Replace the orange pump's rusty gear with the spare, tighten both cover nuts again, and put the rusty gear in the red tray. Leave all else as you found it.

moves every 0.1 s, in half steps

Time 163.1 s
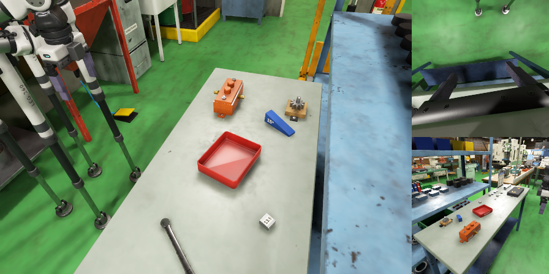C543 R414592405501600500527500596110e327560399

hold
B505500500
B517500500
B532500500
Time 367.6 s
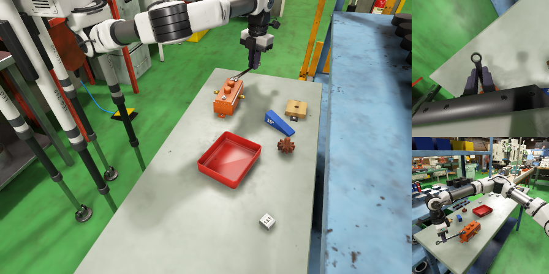C543 R546620475499600501568501427012e481555413

R533500459497540497500
R531500456497540497500
R528500454497540497500
R526500453497540497500
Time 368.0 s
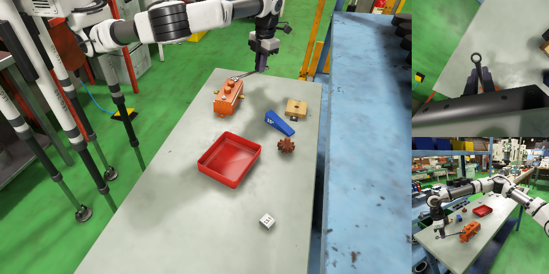C543 R551620469499600501546502411012e481555412

R523500449497540497500
R518500446495542497500
R516500447495540497500
R511500460495526497500
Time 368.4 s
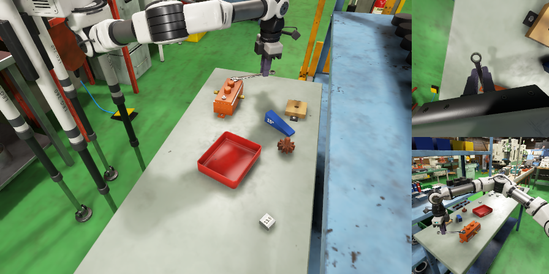C543 R554620461499600502521502402012e479554411

R506500474
hold
hold
R506500466496520499500
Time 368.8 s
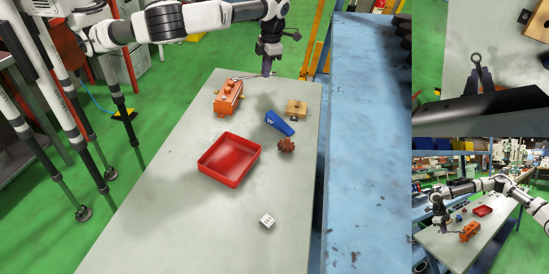C543 R554620460500600502517502402012e479554410

R507500451496534499500
R503500444496538499500
R501500442496538499500
R497500443494540499500
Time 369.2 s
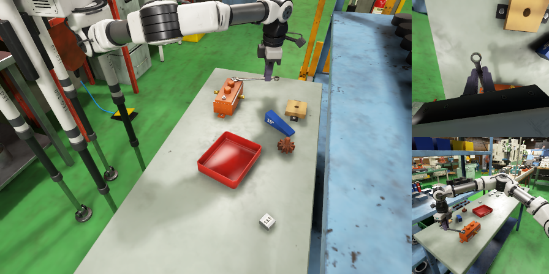C543 R555620453500600503492503400012e476553407

R492500442494540499500
R489500443494540501500
R485500444494540501500e478500476
R481500445494540501500e479510472
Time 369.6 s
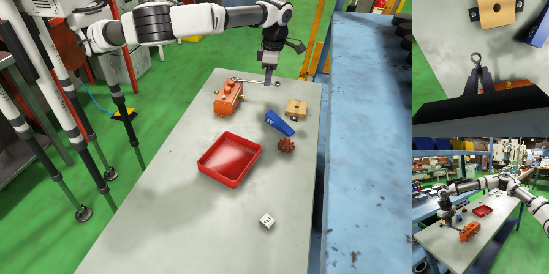C543 R554620445502600502466503406012e473552404

R479500445495540503500
R475500446495540503500
R471500447495540503500
R468502450495540505500
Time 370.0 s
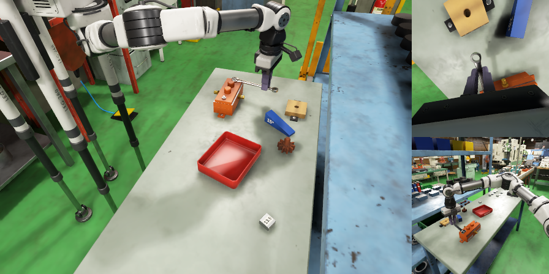C543 R551620438503600502444503417012e468552399

R464502453495538505500e472498478
R471500464495526505500e482504484
hold
hold
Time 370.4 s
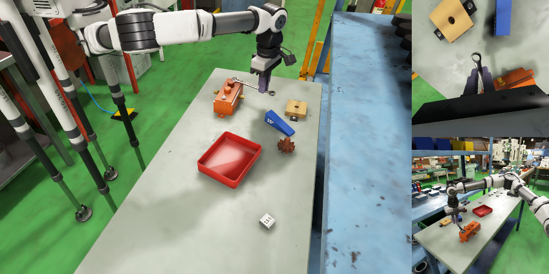C543 R549620435503600502434504425012e465553396

R491502488494498508500
R497502497496494507500
R502502501497492505500
R509502504497490503500
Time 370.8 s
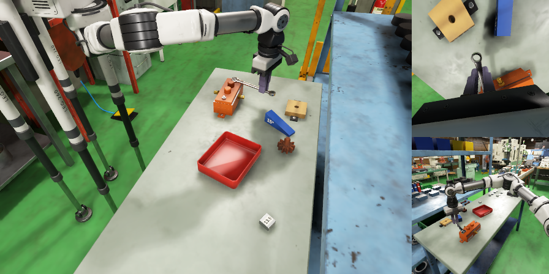C543 R549620435500600501437501423012e466553397

R516500500
R518498496
R517492494
R513484493500496500500
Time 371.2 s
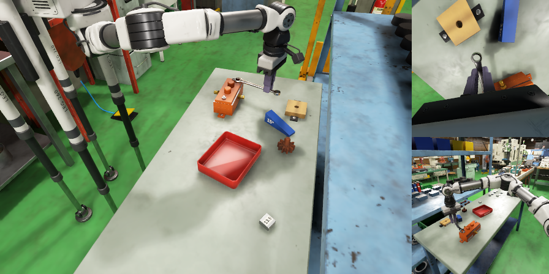C543 R553619435500600499439500421012e469554400

R504470493500490500500
R496460493502478500500
R488466484502446500500
R480486476500420502500
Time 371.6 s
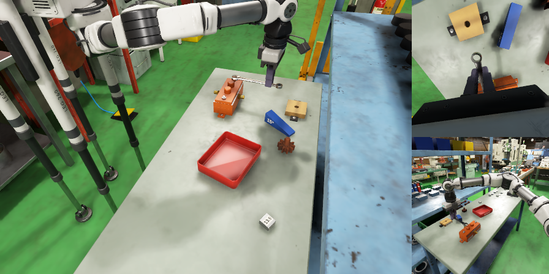C543 R552612432501600500464500407012e468552399

R482510476500420502500
R485528481500438500500
R491530490500464500500
R495526497
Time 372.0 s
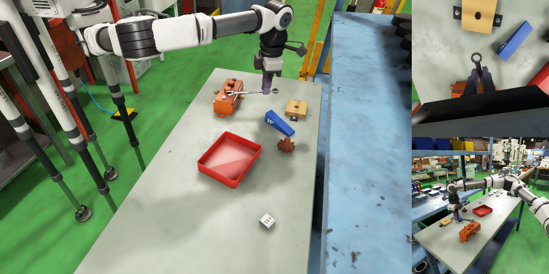C543 R549617429500600500502500400012e465556395

R500514500
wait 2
R500500500
R500504500
R498508500
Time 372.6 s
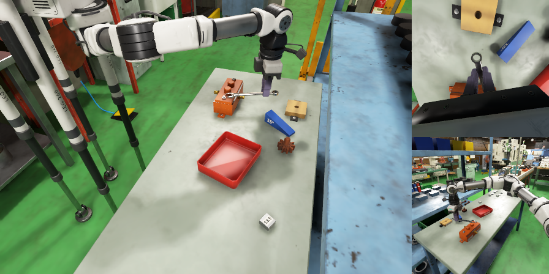C543 R549619429500600500502500400012e465557395

R494506499
R491502498
R491500496
R489500496
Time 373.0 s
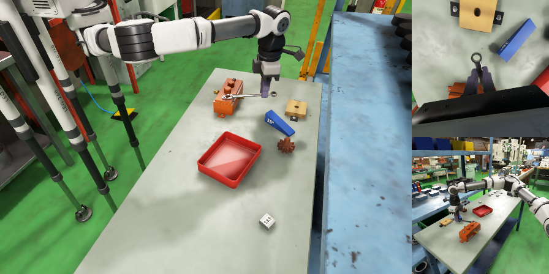C543 R548620428501600500502500400012e464557394

R487500497
R491498498
R491500498
R491500498
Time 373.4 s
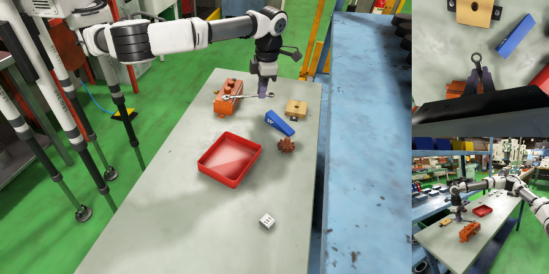C543 R545620428500600500502500400012e462557392

hold
hold
hold
R499500486500514500500
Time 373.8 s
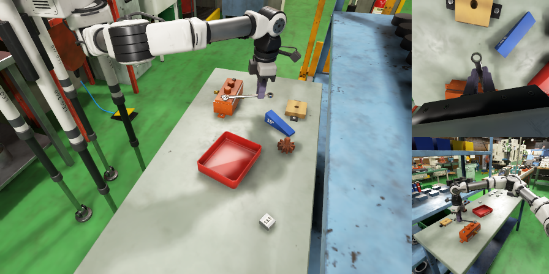C543 R545620427500600500501500400012e462557392

R499500469500530500500
R497500462500536500500
R493498463500536500500
R491498461500536500500
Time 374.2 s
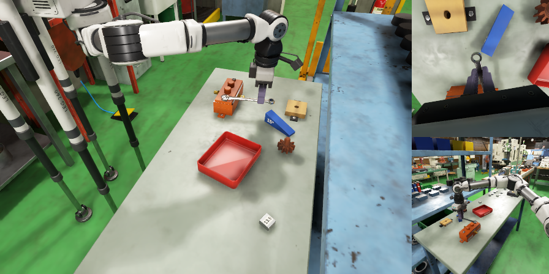C543 R544620420501600500475501403012e459556390

R489500462498536500500
R485500462498536500500
R483500463498536500500
R479500464499536502500
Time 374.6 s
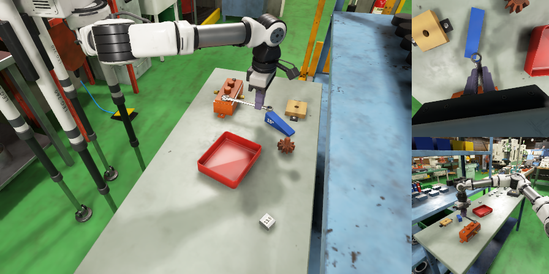C543 R541620412501600500451501413012e454555388

R478500466499536502500
R474500467499536502500
R472500468499536502500
R468500469499536502500
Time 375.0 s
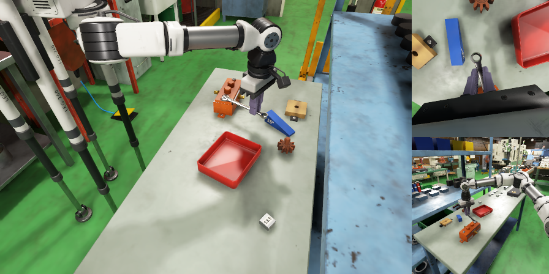C543 R537620406501600500430501429012e449553386

R466500471499536502500
R465500473499536502500
R461500476499536502500e467506483
R460500479499536502500e464516480
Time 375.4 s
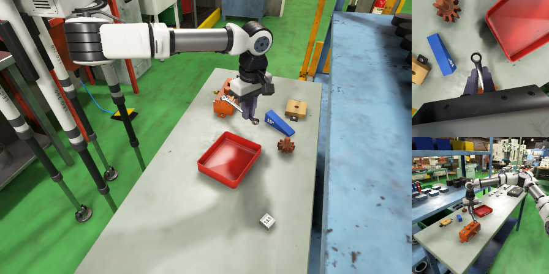C543 R531620401502600500413501450012e442552383

R459500481501536504500e465508484
R457500483501536504500
R456500486499536504500
R454500488499536504500e462504488
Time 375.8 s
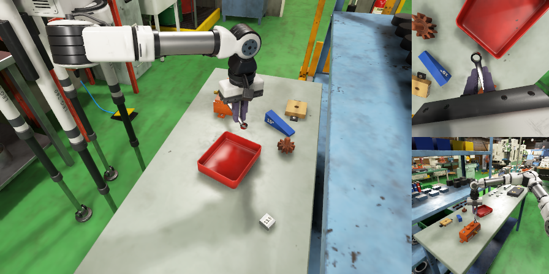C543 R524620398502600500403502474012e435552380

R455500492499534504500e466518486
R466500496501522504500e477514489
hold
hold
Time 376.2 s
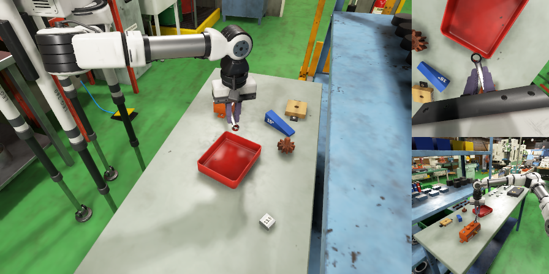C543 R520620397502600500401502487012e430554378

hold
R499500502499494506500
R507500503499490504500
R512500499500490502500
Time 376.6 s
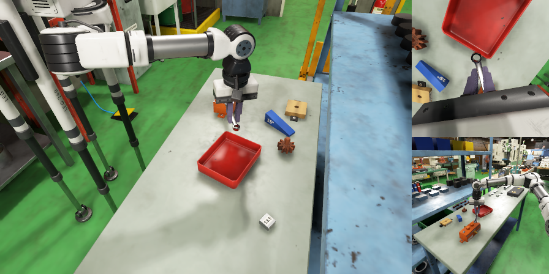C543 R521620397500600500401500483012e432555379

R510500491
R510500483
R514498480500496500500
R524498490500484500500
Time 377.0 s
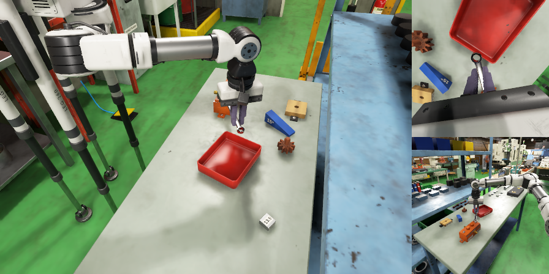C543 R524620393500600500402500480012e434556379

R538500505500468500500
R557500524500450500500
R569500539500434500500
R572500551500426500500
